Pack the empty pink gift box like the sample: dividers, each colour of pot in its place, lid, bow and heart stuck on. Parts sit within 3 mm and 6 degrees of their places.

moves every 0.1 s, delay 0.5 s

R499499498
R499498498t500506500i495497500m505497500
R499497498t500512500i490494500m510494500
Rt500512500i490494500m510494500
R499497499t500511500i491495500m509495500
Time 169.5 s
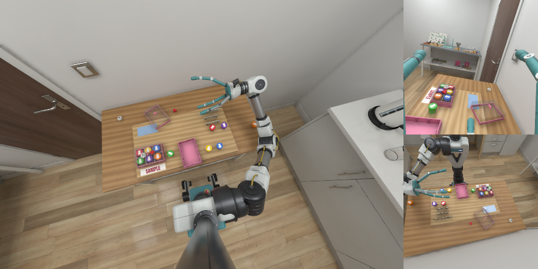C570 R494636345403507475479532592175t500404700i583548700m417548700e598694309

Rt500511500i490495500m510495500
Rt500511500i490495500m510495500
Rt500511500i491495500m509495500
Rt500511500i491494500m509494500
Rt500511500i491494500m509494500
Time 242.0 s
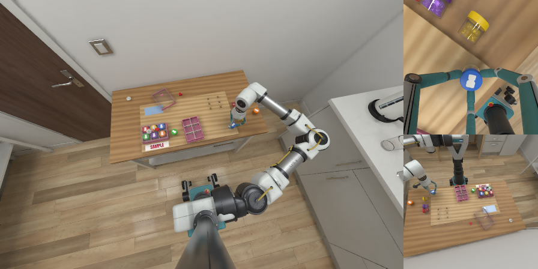C570 R552711348500600500532500405035t500476699i521512699m479512699e624647297

R430481478506511503500e464482532
R427487478502511502500
R426492479499511501500
R427496480496512500500
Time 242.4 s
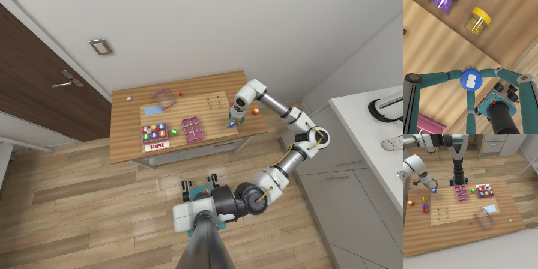C570 R546703347499600503529503404035t500476699i521512699m479512699e621644299

R429499481494512500500
R437501483493510500500
R446502485493509499500
R459502488494506499500
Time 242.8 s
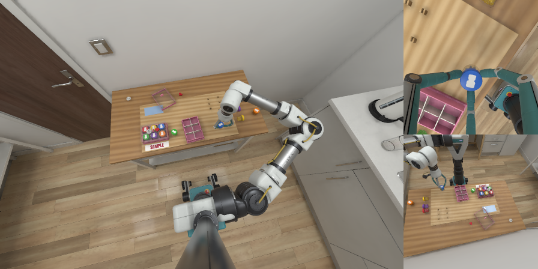C570 R526697341497599510518511402035t500476699i521512699m479512699e611638309

R470502491496505499500
R482501494
Re496497501
R497499498500500501500
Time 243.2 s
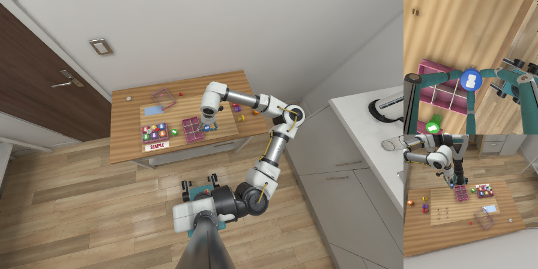C570 R504696335499600505506506400035t500476699i521512699m479512699e592634321

hold
hold
hold
hold
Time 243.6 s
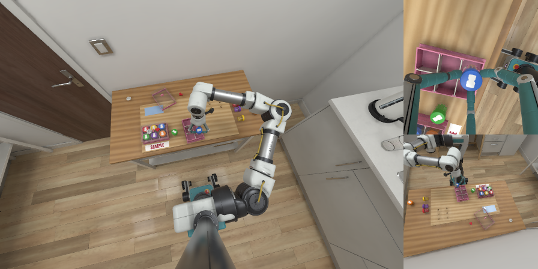C570 R494697332500600500500500400035t500476699i521512699m479512699e581634326

hold
R499503499
R499509499500501499500
R499516499
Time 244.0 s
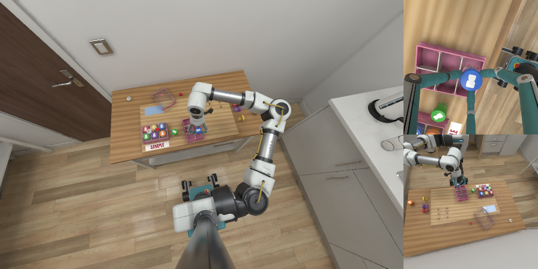C570 R493698332500600500500500400035t500476699i521512699m479512699e581633326

R499522499m515493496
R499525499
R499526499
R500522499
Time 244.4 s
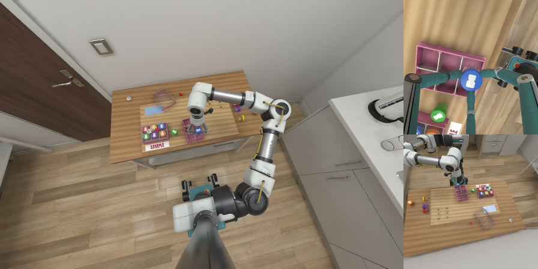C570 R493698332499600500500500400035t500476699i521512699m479512699e581633326

R499517499
R500510498
hold
hold
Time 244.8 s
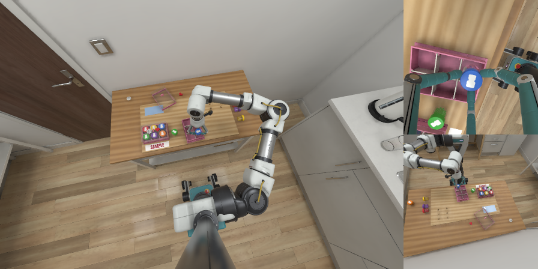C570 R493704332500600500499500400035t500477699i522512699m480513700e581636327

hold
R499499499i485492496m514491495
hold
Rt500508498i489494497m511493497
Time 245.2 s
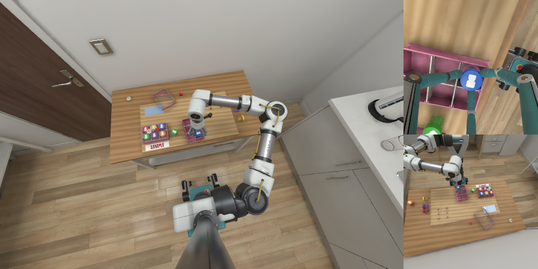C570 R493710332500600500499500400035t500477699i522512699m480513700e581640327

Rt500503499i496498499m504498499
R499498499t500499500i501500500m500501500
Rt500499500m499501500
Rt500498500i502501500m499501500
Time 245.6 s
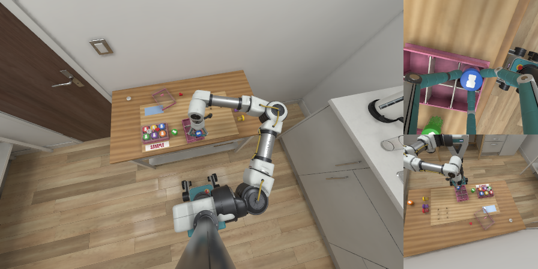C570 R493711332500600500499500400035t500477699i522512699m480513700e581640327

Rt500498500i502501500m498501500
Rt500494500i505503500m495503500
Rt500495500i503502500m496502500
Rm497501500
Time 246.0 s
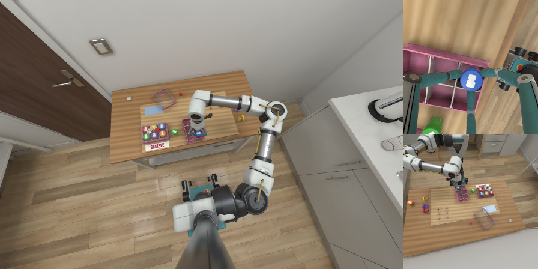C570 R493711332500600500499500400037t500476699i522513699m479513700e581640327

R499498499t500498500i501501500m498500500
R499492499t500496500i503502500m496502500
R500486499500501500500
R503479500501503500500
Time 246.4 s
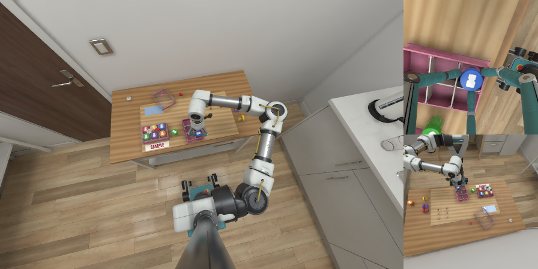C570 R493710332500600500499500400042t500473699i525514700m477514700e581640327

R509477502502506500500
R522480508504513501500
R536486514506520502500
R551491519509528504500
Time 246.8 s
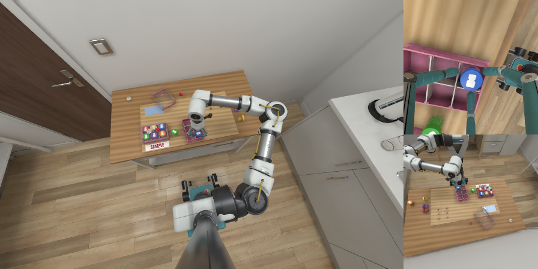C570 R493710332500600500499500400051t500468699i528516700m473516700e581640327

R560495523510533505500
R566496525511536506500e564505460
R567496526511538506500e562507457
R568496527510538506500e557507455
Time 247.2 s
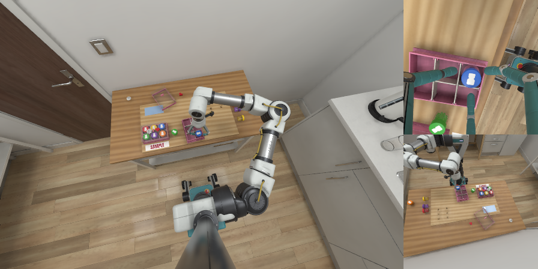C570 R496704333500600502493502400057t500465699i530518700m470518700e584637326

R568496527509538506500
R567496528508538505500
R567496527507538505500
R565496527506537505500
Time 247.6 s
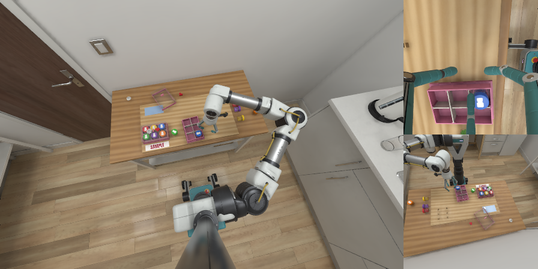C570 R512702341497599512462510408057t500465699i530518700m470518700e601637317

R563497526506536505500
R556497523506532505500
R548497520505527504500
R537497515504521503500
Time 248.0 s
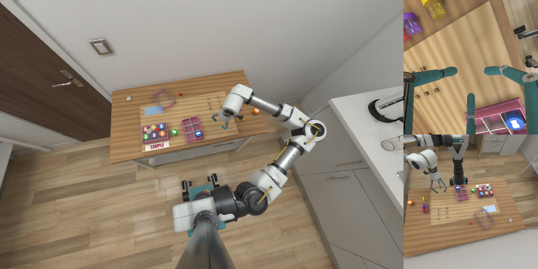C570 R533701350497597523428514432057t500465699i530518700m470518700e617640303

R526497510503515502500
R515498506
hold
hold
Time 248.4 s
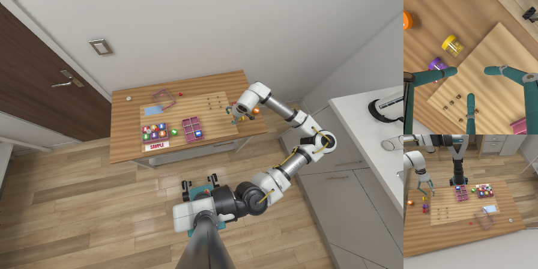C570 R551700359501596528408512462057t500465699i530518700m470518700e627643293

hold
hold
R502501499498500501500
R506503501494499503500
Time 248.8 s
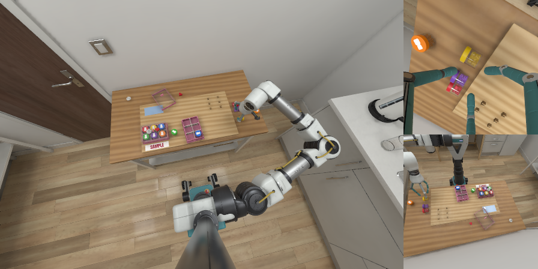C570 R563700364505595532402510485057t500465699i530518700m470518700e630645288

R512508503489498507500
R518512506484497510500e501503499
R521515507480496512500
R522517508480495512500
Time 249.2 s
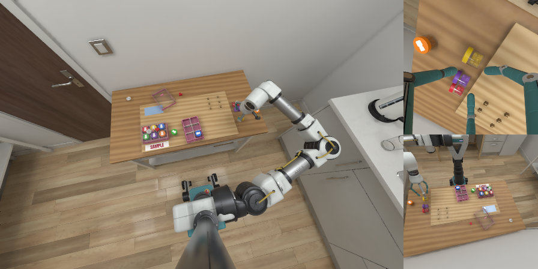C570 R564700365505595532401510486057t500465699i530518700m470518700e630645288

R518521506482496511500
R513527504486497509500
R507530501490498506500
R501531500494498504500
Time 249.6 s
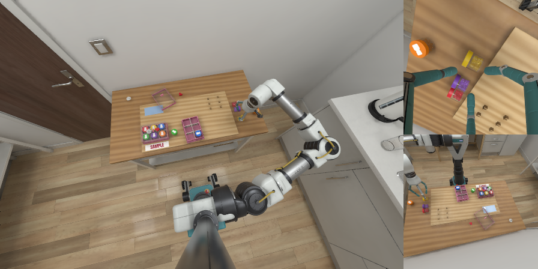C569 R567702365499597523401503484057t500465699i530518700m470518700e630646287

R498527499
R497520499
R498512498
hold
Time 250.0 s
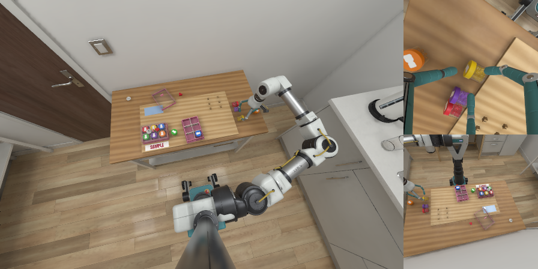C570 R572709366487599502403487481057t500465699i530518700m470518700e629647289

hold
R499499499
hold
hold
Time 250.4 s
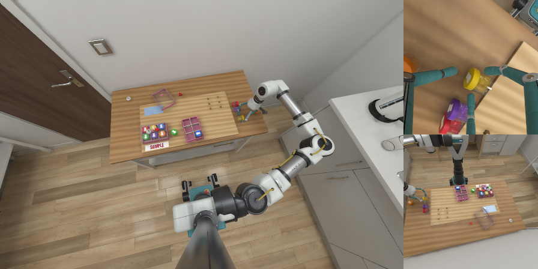C570 R572717365483599496404483480057t500465699i530518700m470518700e628650290

Rt500505500i496497500m505497500
R499497499
Rt500505500i496497500m505497500
R499498499t500505500i495498500m505497500
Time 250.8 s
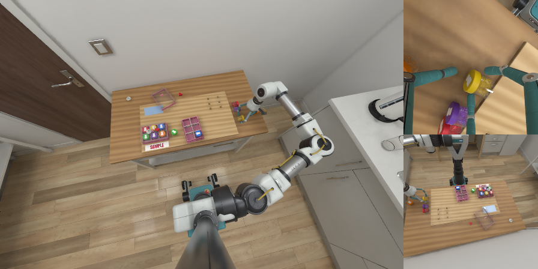C570 R572720365483599497404483480057t500465699i530518700m470518700e628650290

Rt500501500i498500500m502499500
Rt500504499i493497498m507496498
Rt500507498i488494496m512494496
Rt500509497i486492495m515492495
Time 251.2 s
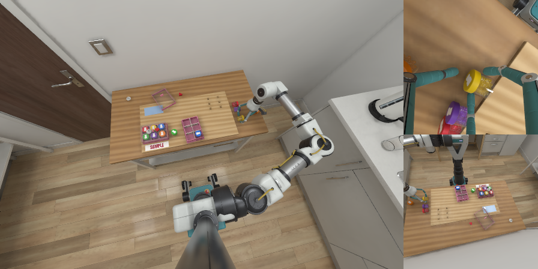C570 R572720366483599497404483480050t500469699i527516700m473516700e628650290

Ri486494496m514494496
Ri487496497
hold
hold
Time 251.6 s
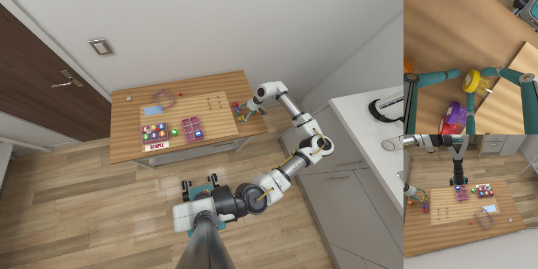C570 R572719366483599497404483480044t500472699i526514700m475514700e628650290

R499492498
R499485498
R499474499
R499465499
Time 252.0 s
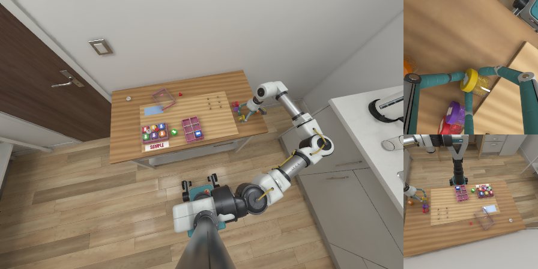C570 R572720366483599497404483480034t500481696i524509698m477509698e628650290

R499459498501500497500
R499458496501500492500
R499463493503500485500e492484510
R499470492504500478500e489481513
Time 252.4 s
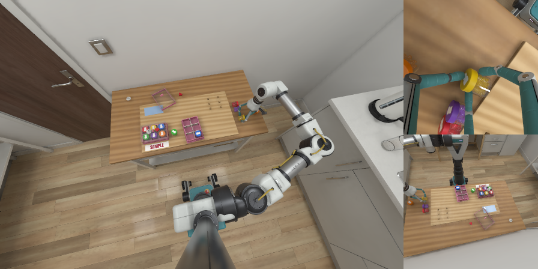C570 R572719365483599497404483480033t500481696i524509698m477509698e628650290

R499479490506500472500e485480517
R499486489506500469500
R499492488507500467500
R500496489507500466500
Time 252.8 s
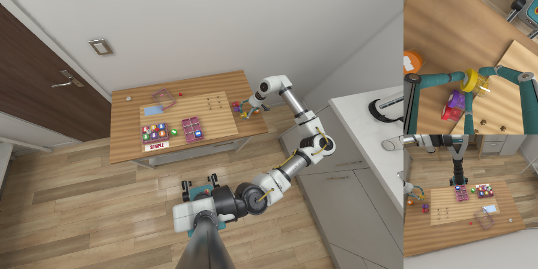C570 R572707365486599497403485480033t500481696i524509698m477509698e627647291

R500498489508500466500e476481524
R500499489508500466500
R500500488507500467500e466467523
R501501488507500467500e461465525
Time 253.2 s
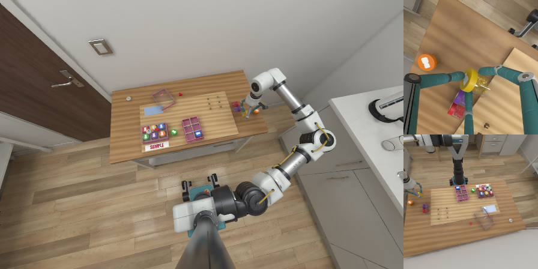C570 R574700363511599502403512479033t500481696i524509698m477509698e624641295

R501502489507501467500e456461525
R502505489507500469500e450466526
R503512490506500473500e453478525
R503521492504500478500e458491524
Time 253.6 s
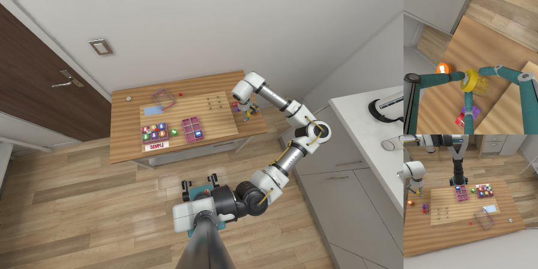C570 R576699361546588510414547482033t500481696i524509698m477509698e616636303

R502530494503500484500e466507523
R501535496502501490500e475516520
R500532497e484516514
R500524498e492514509
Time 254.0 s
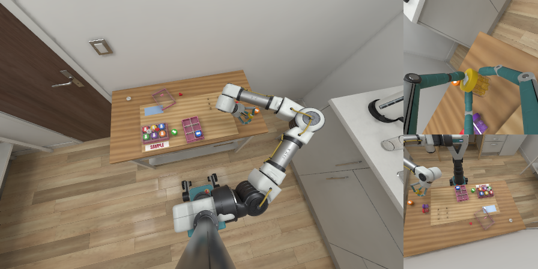C570 R579699358573566516435575487033t500481696i524509698m477509698e603625311

R500514498
hold
hold
hold
